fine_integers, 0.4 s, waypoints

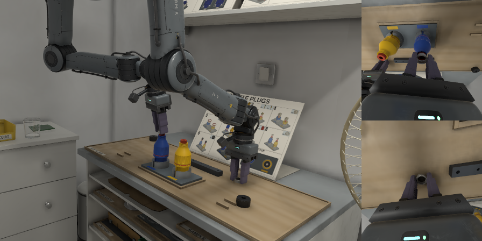R 411 -237 23, 0 0 -100, -3 100 0, 27. L 266 -3 157, 20 -5 -98, 23 97 0, 26. Base. Camera -390 -792 398, 67 71 -20, 73 -68 6
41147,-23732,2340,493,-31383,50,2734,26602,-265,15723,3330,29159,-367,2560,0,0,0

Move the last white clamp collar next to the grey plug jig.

41137,-23720,2366,423,-31439,8,99,26864,-382,14885,3551,31010,38,61,-22,33,0
